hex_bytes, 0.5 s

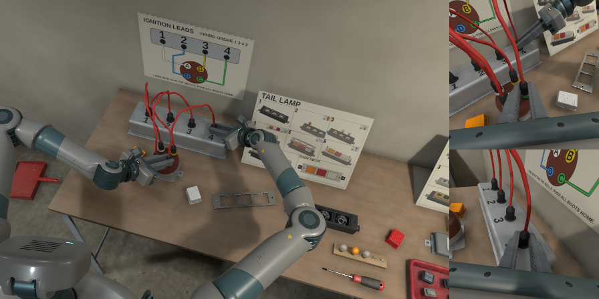R 64 1116 876, -59 54 59, 70 -1 71, 21. L -101 1092 704, 59 55 60, 71 0 -70, 17. Base. Camera 1221, 8 82 57, 100 -9 0

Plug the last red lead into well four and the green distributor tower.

8248037D7800800800FE08248027DA800800800FFF800800800
